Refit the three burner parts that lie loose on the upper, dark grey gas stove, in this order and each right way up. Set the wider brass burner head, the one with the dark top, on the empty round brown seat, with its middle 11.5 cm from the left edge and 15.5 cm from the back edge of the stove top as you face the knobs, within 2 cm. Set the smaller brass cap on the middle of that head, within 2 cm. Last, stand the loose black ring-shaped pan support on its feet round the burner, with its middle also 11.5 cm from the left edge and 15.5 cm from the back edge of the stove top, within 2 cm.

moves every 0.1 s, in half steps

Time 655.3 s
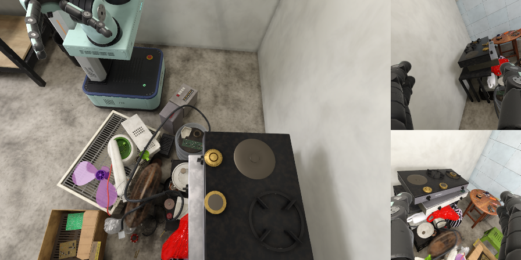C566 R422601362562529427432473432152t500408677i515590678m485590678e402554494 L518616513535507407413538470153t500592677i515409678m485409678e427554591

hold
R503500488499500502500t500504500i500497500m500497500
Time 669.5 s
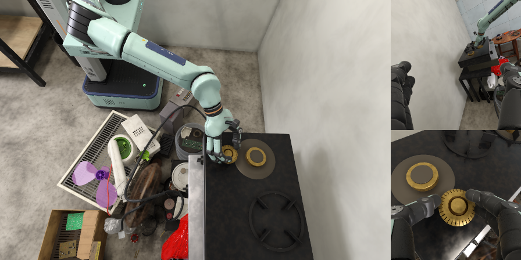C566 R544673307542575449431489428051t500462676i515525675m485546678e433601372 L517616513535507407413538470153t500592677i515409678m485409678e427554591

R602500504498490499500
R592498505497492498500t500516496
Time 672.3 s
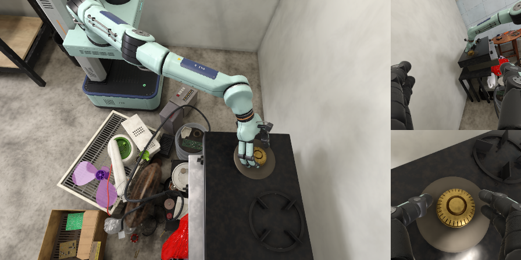C566 R570679308546575452438489423085t500447677i515550678m485559678e458625380 L517616513535507407413538470153t500592677i515409678m485409678e427554591

R495474504i500502500
R493452505498500499500m500497500
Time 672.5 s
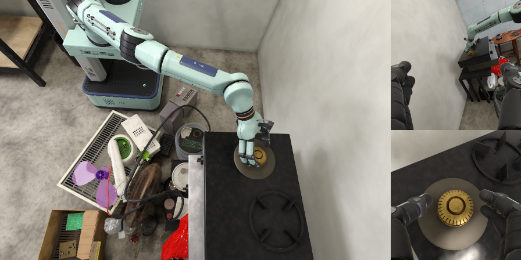C566 R570677308546574452438489423085t500447677i515551678m485558678e458623380 L518616513535507407413538470153t500592677i515409678m485409678e427554591

R489430503497500498500m500497500
R487430490489498498500t500503500i500497500
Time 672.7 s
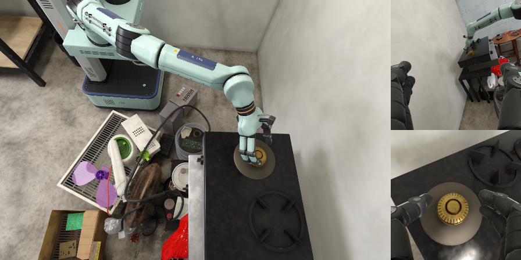C566 R569670309547573451438488423084t500447677i515551678m485556678e456619380 L517616513535507407413538470153t500592677i515409678m485409678e427554591

R488454465480494498500t500507500i500493500m500495500
R488484445473490496500t500510500i500490500m500492500
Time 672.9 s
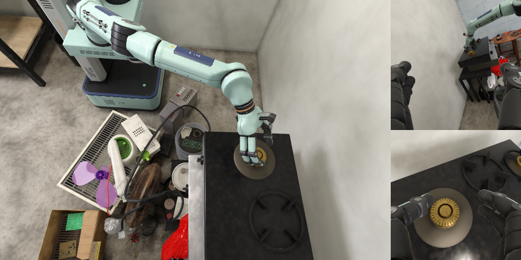C566 R567664304549568445440481423077t500451677i515547678m485553678e453616379 L517616513535507407413538470153t500592677i515409678m485409678e427554591

R489500436469490494500t500511500i500488500m500489500
R491504437468490491500t500512500i500488500m500488500
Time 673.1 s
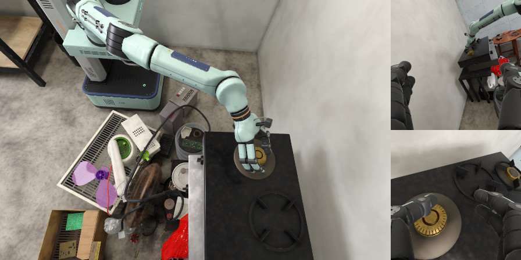C566 R566664297552560440442474423064t500457677i515540678m485547678e450615377 L517616513535507407413538470153t500592677i515409678m485409678e427554591

R492512438466490492500t500512500i500488500m500488500
R491522439467490493500t500512500i500488500m500488500
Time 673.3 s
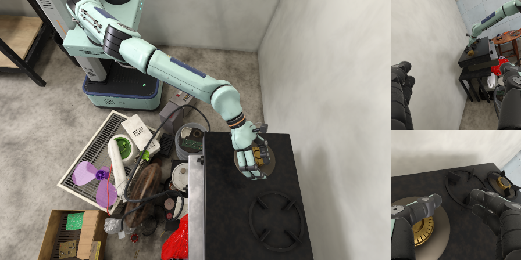C566 R565665290556551435444466425049t500465677i515533678m485540678e448616375 L517616513535507407413538470153t500592677i515409678m485409678e427554591

R492526447474490494500t500512500i500488500m500488500
R493528452476490493500t500511500i500488500m500488500
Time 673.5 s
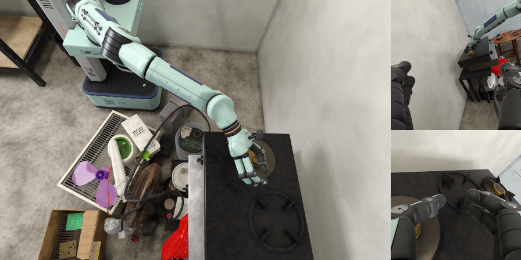C566 R565668285559544433446460426035t500472677i515526678m485533678e447618373 L517616513535507407413538470153t500592677i515409678m485409678e427554591

R494528455476492493500t500511500i500490500m500488500
R495528458478494494500t500505500i500495500m500488500
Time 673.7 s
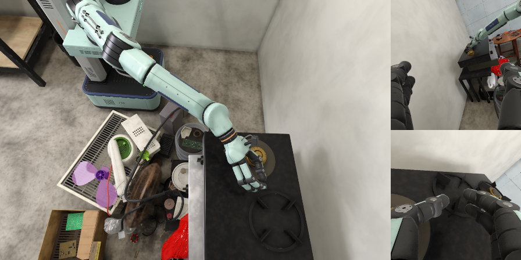C566 R564670281561539431447456428025t500477677i515521678m485528678e447621372 L517616513535507407413538470153t500592677i515409678m485409678e427554591

R495526460480494495500t500502499m500498499
R494522466483494497500t500510496i500491497m500493497
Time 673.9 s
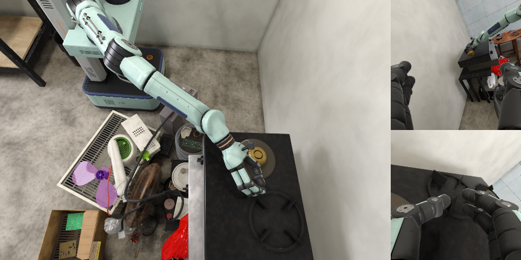C566 R563673276564532430448451430019t500479676i515519678m485523678e447626370 L517616513535507407413538470153t500592677i515409678m485409678e427554591

R496516475486496496500t500502500i500499500m500498500
R499508486t500500501m500497501
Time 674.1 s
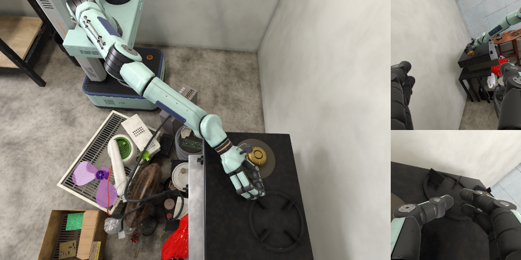C566 R563675273565528429448448432012t500484675i515516677m485520677e446631369 L517616513535507407413538470153t500592677i515409678m485409678e427554591

Rm500499501
Rt500503499i500498499m500498499
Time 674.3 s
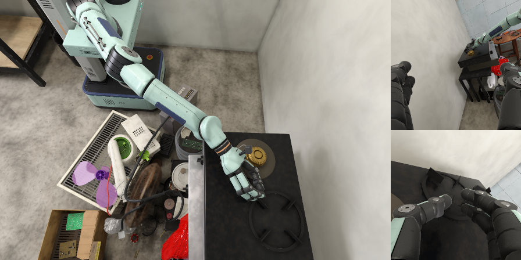C566 R563675273565528429448448432015t500481676i515518678m485520678e446632369 L517616513535507407413538470153t500592677i515409678m485409678e427554591

Rt500499500i500501500m500498500
R503502499
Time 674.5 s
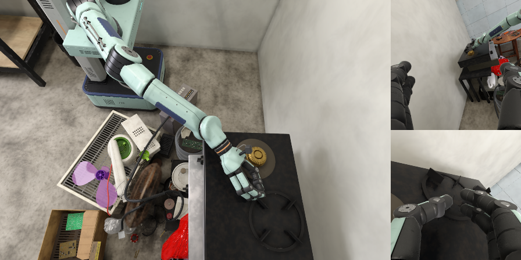C566 R563675273565528429448448432013t500482676i515517677m485519677e446632369 L517616513535507407413538470153t500592677i515409678m485409678e427554591

R507512492i500501501
R513524486
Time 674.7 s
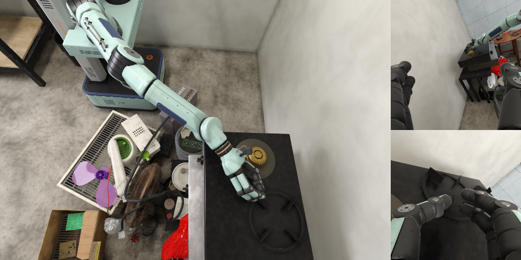C566 R564676272565528429448448432015t500481676i515518678m485518678e447634369 L517616513535507407413538470153t500592677i515409678m485409678e427554591

R513532482
R512532484t500501500i500499500m500499500
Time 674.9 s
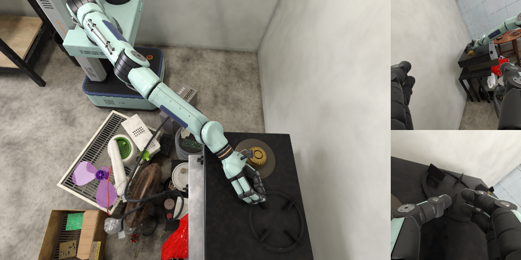C566 R565680270565528429448448432015t500480676i515518678m485518678e451639371 L517616513535507407413538470153t500592677i515409678m485409678e427554591

R510528487t500504500i500495500m500496500
R508524493i500495500m500495500
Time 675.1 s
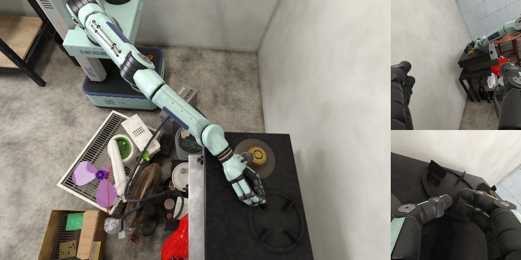C566 R566682269565528430448449432013t500481676i515517678m485517678e454644374 L517616513535507407413538470153t500592677i515409678m485409678e427554591

Rt500504500i500495500
R501502498t500504500i500495500m500495500
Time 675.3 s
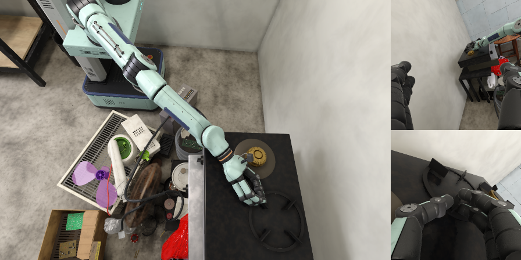C566 R567684269565528429448448432006t500485676i515513678m485514678e456647375 L517616513535507407413538470153t500592677i515409678m485409678e427554591

Rt500504500i500495500m500495500
Rt500504500i500495500m500495500
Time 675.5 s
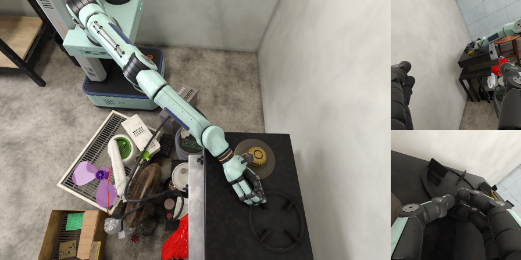C566 R567684269565528429448448432001t500487676i515510678m485511678e456647375 L517616513535507407413538470153t500592677i515409678m485409678e427554591

Rt500504500i500496500m500495500
Rt500504501
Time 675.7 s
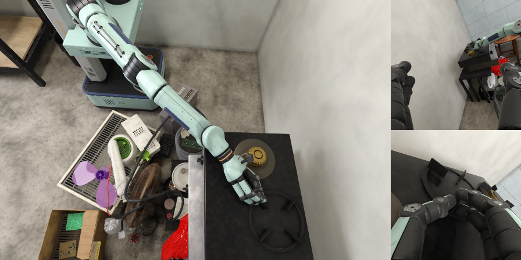C566 R567684269565528429448448432000t500489676i515508678m485509678e456647375 L517616513535507407413538470153t500592677i515409678m485409678e427554591

Rt500504498i500496498m500496498
Rt500511494i500491495m500490495
Rt500514492i500489494m500488494
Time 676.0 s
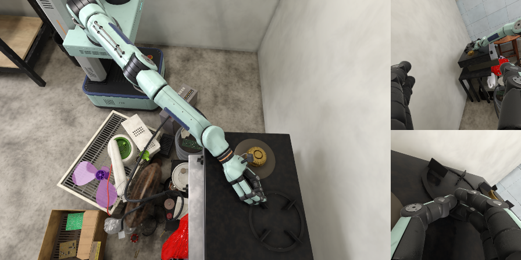C566 R567684269565528429448448432000t500491676i515505677m485508678e456647375 L517616513535507407413538470153t500592677i515409678m485409678e427554591

Ri500490495m500488494
R499500502500498500500t500514493i500490496m500486494
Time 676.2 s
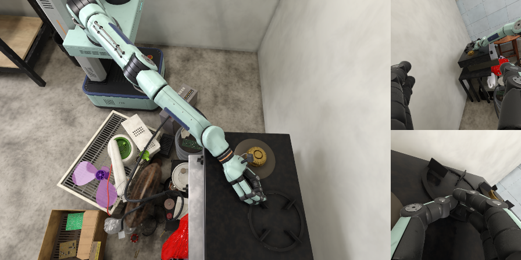C566 R567684269565528429448448432000t500492675i515503676m485508678e456647375 L517616513535507407413538470153t500592677i515409678m485409678e427554591

R491500508502498504500t500515493i500490496
R480498518507498508500t500516491i500489495m500485493
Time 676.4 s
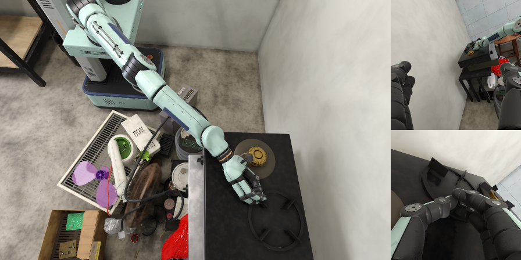C566 R566684269565529430449448431000t500492675i515502676m485508678e454645374 L518616513535507407413538470153t500592677i515409678m485409678e427554591

R471496527510498515500t500519490i500487494m500482492
R462498529513496517500t500521488i500485492m500480490
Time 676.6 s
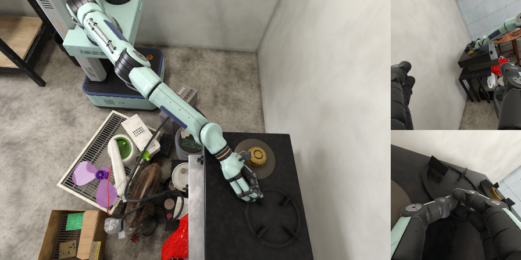C566 R563684272564534431452448429000t500492675i515502676m485508678e450637371 L517616512535507407413538470153t500592677i515409678m485409678e427554591

R463498527512496516500t500524486i500483491m500478489e481416501
R469498521509498512500
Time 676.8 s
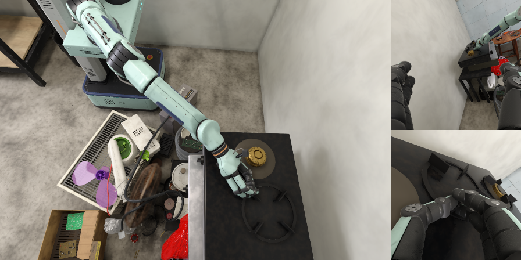C566 R560684274564539433455448427000t500493675i515502676m485507678e448628371 L517616513535507407413538470153t500592677i515409678m485409678e427554591

R485500514
R492500507502500504500
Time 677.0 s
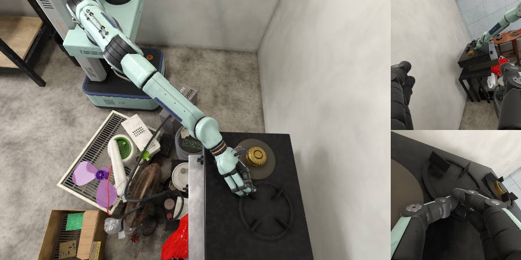C566 R558684276563543435458448426000t500493675i515501676m485507678e447624371 L517616513535507407413538470153t500592677i515409678m485409678e427554591

hold
hold
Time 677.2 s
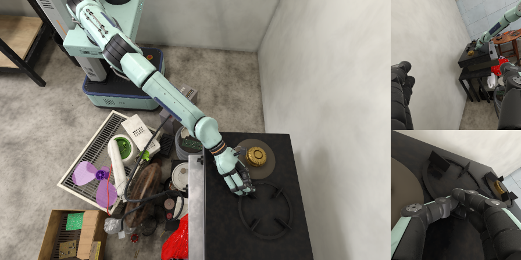C566 R558684276562543435458448426000t500493675i515501676m485508678e447624372 L517616512535507407413538470153t500592677i515409678m485409678e427554591

hold
Rt500523487
R499500502m500477488
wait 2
R499498502t500513493i500491495m500487494
Rt500501500i500499500m500499500
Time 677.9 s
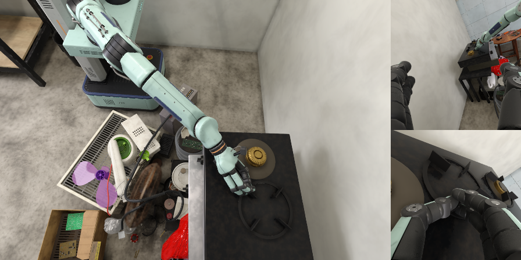C566 R557684276562544435458448425000t500493675i515501676m485508678e447623372 L517616513535507407413538470153t500592677i515409678m485409678e427554591

R499496502t500499500i500501500m500501500
hold
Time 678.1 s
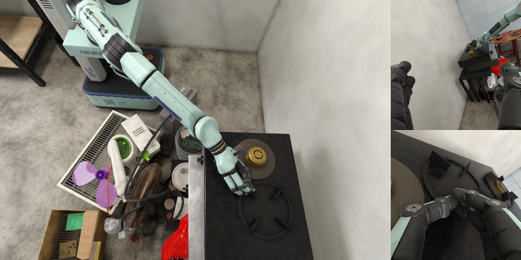C566 R557684277562544435458448425000t500491675i515503676m485509678e447623372 L517616513535507407413538470153t500592677i515409678m485409678e427554591

R501498498502498501500t500500499i500501499m500501499
R502496497502496501500t500500499
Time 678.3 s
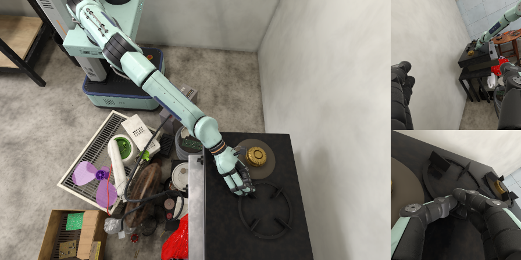C566 R557684277562544435458448425000t500491675i515503676m485510678e448623372 L517616513535507407413538470153t500592677i515409678m485409678e427554591

R505496496502496501500t500496500i500504500m500504500
R506496494502496501500t500491501i500512502m500509500
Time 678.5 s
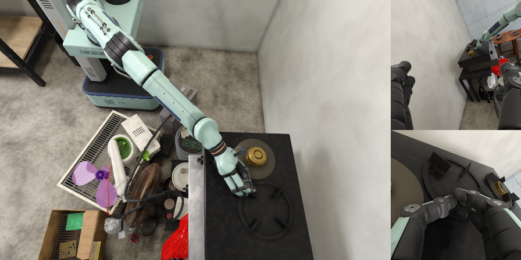C566 R558683276563545437460449424000t500490675i515504675m485511678e449623373 L517616513535507407413538470153t500592677i515409678m485409678e427554591

R509498496501494503500i500513502m500509500
R513500494502494504500t500494501m500506500
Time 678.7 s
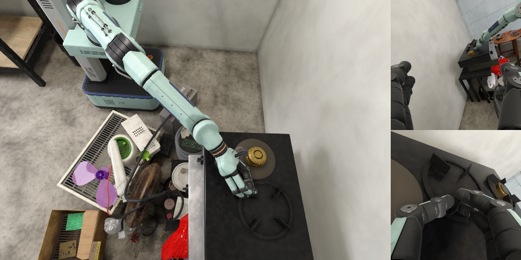C566 R559683276564545438462449423008t500484676i515512677m485516678e449625372 L517616513535507407413538470153t500592677i515409678m485409678e427554591

R511502490503494502500t500501501i500499501m500497500
R510504487t500503501i500497501m500496501
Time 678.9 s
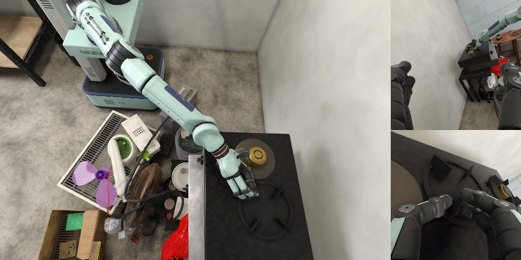C566 R560683275565547440464450422012t500482676i515516678m485518678e447630370 L517616513535507407413538470153t500592677i515409678m485409678e427554591

R508504486t500504500
Rt500505500i500495500m500495500
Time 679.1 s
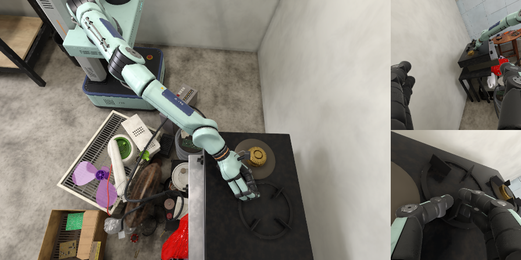C566 R561684273565547441465450421006t500485677i515513678m485515678e448635370 L517616513535507407413538470153t500592677i515409678m485409678e427554591

Rt500505500i500495500m500494500
R500500500t500505500i500495500m500494500
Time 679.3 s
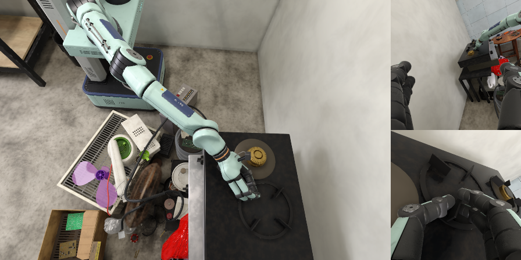C566 R561684273565547440464450421001t500488677i515510678m485512678e448636370 L517616513535507407413538470153t500592677i515409678m485409678e427554591

Rt500504500m500494500
Rt500503498i500497498m500497498
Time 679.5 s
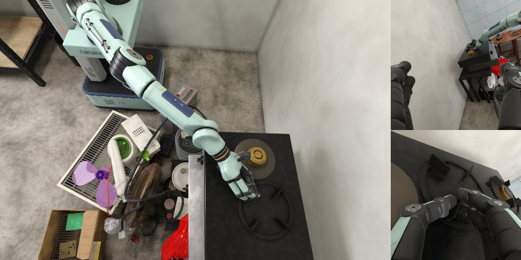C566 R561684273565547440464450421000t500490677i515508678m485510679e448636370 L517616512535507407413538470153t500592677i515409678m485409678e427554591

Rt500512494i500490495m500490495
Rt500521487i500483491m500482490
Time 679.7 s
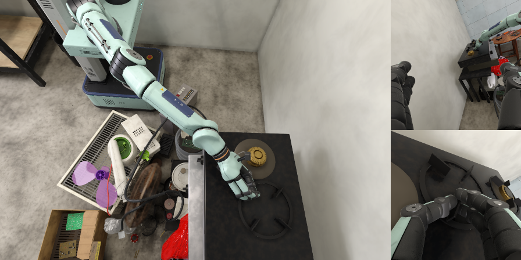C566 R561684273565547440464450421000t500492675i515506677m485509678e448636370 L517616512535507407413538470153t500592677i515409678m485409678e427554591

R500500500t500525485i500481490m500479489
Rt500518490i500487494m500483492
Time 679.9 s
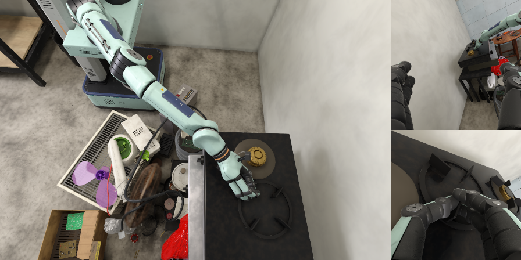C566 R561684273565547440464449421000t500493674i515503676m485509677e448636370 L517616512535507407413538470153t500592677i515409678m485409678e427554591

hold
Rt500520489i500486493m500481491
Rt500523487i500484492m500479490
hold
R499496497
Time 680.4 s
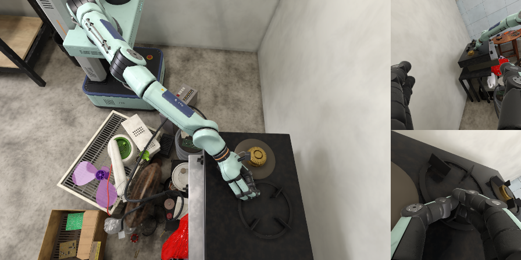C566 R561684273565547440465449421000t500494674i515502676m485508677e448636370 L517616513535507407413538470153t500592677i515409678m485409678e427554591

hold
R500498500
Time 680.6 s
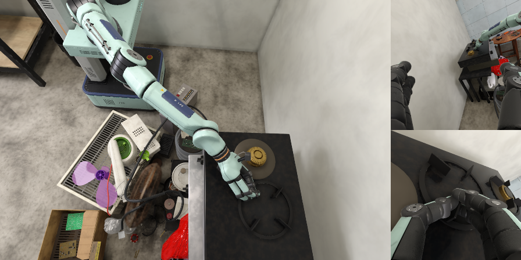C566 R561684273565547440465449421000t500494674i515502676m485508677e448637370 L517616513535507407413538470153t500592677i515409678m485409678e427554591

Ri500484491
Rm500479489
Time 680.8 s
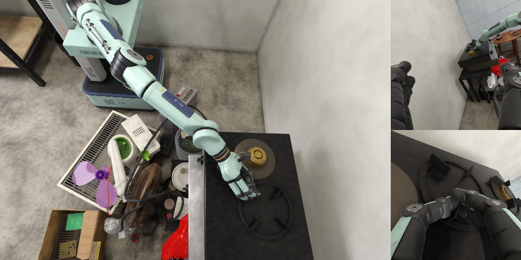C566 R561684273565547440464449421000t500494674i515502676m485508677e449637370 L517616513535507407413538470153t500592677i515409678m485409678e427554591

R499486502
R496468502
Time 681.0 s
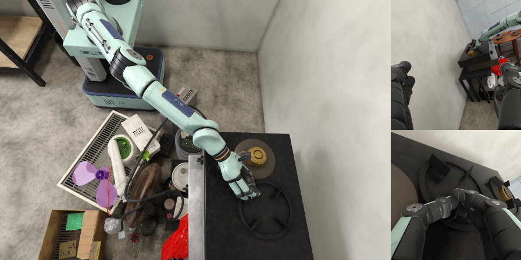C566 R561682273565547440464449421000t500494674i515502675m485508677e448636370 L518616512535507407413538470153t500592677i515409678m485409678e427554591

R495448504
R494434506
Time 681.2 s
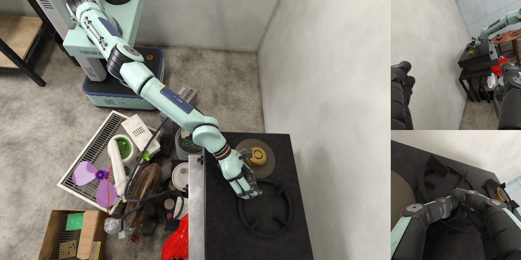C566 R561678273565547440464449421000t500494674i515502675m485508677e447632370 L517616512535507407413538470153t500592677i515409678m485409678e427554591

R494426506
R493424508m500480490
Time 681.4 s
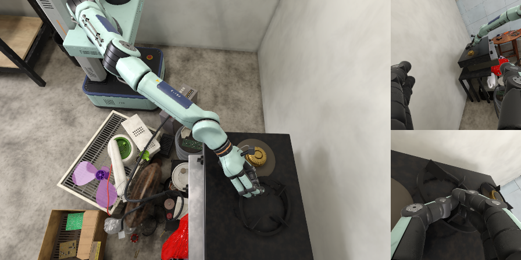C566 R560669274565547440464450421000t500494674i515502675m485507677e446627370 L517616512535507407413538470153t500592677i515409678m485409678e427554591

R494436506
R495452504e498468503
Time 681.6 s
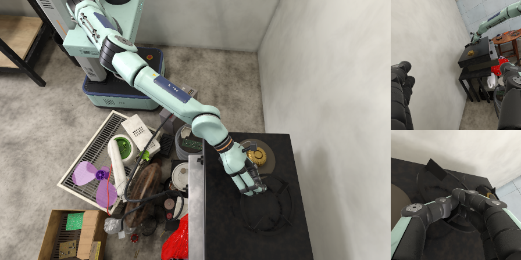C566 R560664275565547440465450421000t500494674i515502675m485507677e444623370 L517616513535507407413538470153t500592677i515409678m485409678e427554591

R499472502e500482504
R500484500
